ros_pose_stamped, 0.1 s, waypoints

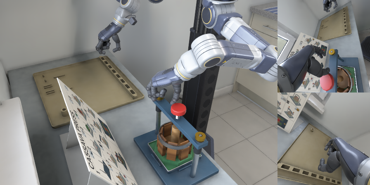R 428 -77 204, 0 0 -100, 99 -17 0, 20, tips 16 23 106, 17 71 108, 6 43 74, -10 41 66, -21 39 60. L 446 360 231, 1 1 -100, -46 89 0, 47, tips 16 -19 124, 24 -82 125, 6 -81 125, -10 -40 66, -21 -39 60. Base. Camera 859 856 725, -43 -68 -59, -84 54 -1
right_pose: {position: {x: 0.4284, y: -0.0770, z: 0.2042}, orientation: {x: 0.765, y: 0.643, z: 0.001, w: 0.000}}
right_gripper: {position: 0.0196}
right_thumb: {thumb_x: 0.0164, thumb_y: 0.0226, thumb_z: 0.1065}
right_index: {index_x: 0.0167, index_y: 0.0712, index_z: 0.1081}
right_middle: {middle_x: 0.0063, middle_y: 0.0432, middle_z: 0.0741}
right_ring: {ring_x: -0.0098, ring_y: 0.0406, ring_z: 0.0658}
right_little: {little_x: -0.0210, little_y: 0.0393, little_z: 0.0598}
left_pose: {position: {x: 0.4459, y: 0.3599, z: 0.2311}, orientation: {x: -0.236, y: 0.972, z: 0.002, w: 0.003}}
left_gripper: {position: 0.0470}
left_thumb: {thumb_x: 0.0157, thumb_y: -0.0195, thumb_z: 0.1244}
left_index: {index_x: 0.0240, index_y: -0.0817, index_z: 0.1255}
left_middle: {middle_x: 0.0061, middle_y: -0.0812, middle_z: 0.1254}
left_ring: {ring_x: -0.0100, ring_y: -0.0403, ring_z: 0.0659}
left_little: {little_x: -0.0211, little_y: -0.0394, little_z: 0.0598}
base: {forward: 0.0000, left: 0.0000, turn_left: 0.000}

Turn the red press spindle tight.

right_pose: {position: {x: 0.4288, y: -0.0761, z: 0.2042}, orientation: {x: 0.765, y: 0.644, z: 0.001, w: 0.001}}
right_gripper: {position: 0.0200}
right_thumb: {thumb_x: 0.0164, thumb_y: 0.0225, thumb_z: 0.1065}
right_index: {index_x: 0.0166, index_y: 0.0711, index_z: 0.1081}
right_middle: {middle_x: 0.0063, middle_y: 0.0432, middle_z: 0.0742}
right_ring: {ring_x: -0.0098, ring_y: 0.0406, ring_z: 0.0654}
right_little: {little_x: -0.0216, little_y: 0.0393, little_z: 0.0594}
left_pose: {position: {x: 0.4324, y: 0.3745, z: 0.2310}, orientation: {x: -0.275, y: 0.961, z: 0.000, w: 0.003}}
left_gripper: {position: 0.0508}
left_thumb: {thumb_x: 0.0176, thumb_y: -0.0148, thumb_z: 0.1249}
left_index: {index_x: 0.0240, index_y: -0.0818, index_z: 0.1255}
left_middle: {middle_x: 0.0060, middle_y: -0.0819, middle_z: 0.1254}
left_ring: {ring_x: -0.0101, ring_y: -0.0402, ring_z: 0.0641}
left_little: {little_x: -0.0217, little_y: -0.0395, little_z: 0.0594}
base: {forward: 0.0000, left: 0.0004, turn_left: 0.001}
